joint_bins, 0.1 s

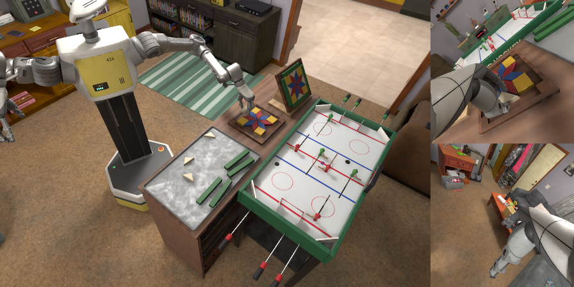R joints 90 115 -55 134 -85 89 -113, 375 -367 437, -1 0 -100, 91 -42 0, 104, tips 9 -10 133, 25 112 135, 7 113 135, -11 113 131. L joints -36 59 22 115 47 -53 28, 359 671 69, 1 0 -100, -93 -36 -1, 24, tips 15 -30 134, 26 -70 135, 7 -71 135, -11 -45 62. Torso joints 747. Base. Camera 1293 -21 1129, -56 30 -77, 46 89 0

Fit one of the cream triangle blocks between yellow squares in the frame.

128 128 128 128 128 128 128 255 128 128 128 128 128 128 128 128 128 128 128 128 128 127 128 127 127 129 128 24 128 128 128 128 128 128 128 128 128 128 128 128 128 128 128 128
